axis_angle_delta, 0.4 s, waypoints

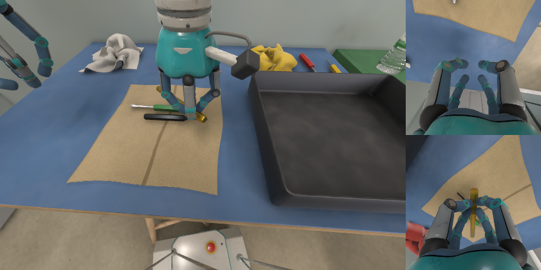R 362 -23 66, -1 0 -100, 11 99 0, 11, tips 0 -11 122, 15 0 123, 0 14 123, -14 0 123. L 408 226 123, 0 0 -100, -70 -72 0, 29, tips 0 21 123, 21 0 123, 0 -21 123, -21 0 123. Base. Head -9 52. Camera 151 -11 252, 61 -9 -79, -15 -99 0

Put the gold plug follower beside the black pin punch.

right position: 2.0 1.2 0.1; rotation: 0.01 -0.02 1.00 15.6; gripper: 0.0; thumb: 0.0 2.4 -1.7; index: -3.4 0.0 -2.8; middle: 0.0 -3.5 -2.9; ring: 3.4 0.0 -2.9
left position: 0.0 0.0 0.0; gripper: 2.9; thumb: 0.0 0.0 0.0; index: 0.0 0.0 0.0; middle: 0.0 0.0 0.0; ring: 0.0 0.0 0.0
base: 0.0 0.0 0.0
